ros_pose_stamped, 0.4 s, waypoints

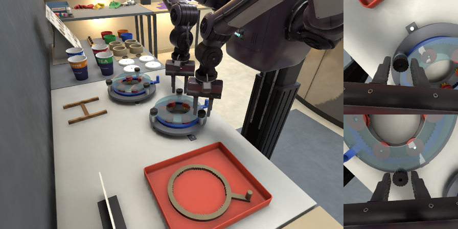R 352 -88 84, 0 0 -100, 87 -50 0, 37. L 351 85 84, 0 0 -100, 80 -60 0, 36. Base. Camera 714 591 519, -35 -73 -59, -90 43 1
right_pose: {position: {x: 0.3515, y: -0.0875, z: 0.0843}, orientation: {x: -0.866, y: -0.500, z: 0.001, w: 0.000}}
right_gripper: {position: 0.0367}
left_pose: {position: {x: 0.3505, y: 0.0846, z: 0.0841}, orientation: {x: -0.895, y: -0.445, z: -0.001, w: 0.002}}
left_gripper: {position: 0.0357}
base: {forward: 0.0000, left: 0.0000, turn_left: 0.000}

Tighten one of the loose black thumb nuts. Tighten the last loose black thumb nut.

right_pose: {position: {x: 0.3514, y: -0.0878, z: 0.0839}, orientation: {x: -0.568, y: -0.823, z: 0.003, w: 0.001}}
left_pose: {position: {x: 0.3499, y: 0.0844, z: 0.0842}, orientation: {x: -0.617, y: -0.787, z: 0.000, w: 0.000}}
base: {forward: -0.0001, left: -0.0001, turn_left: 0.000}
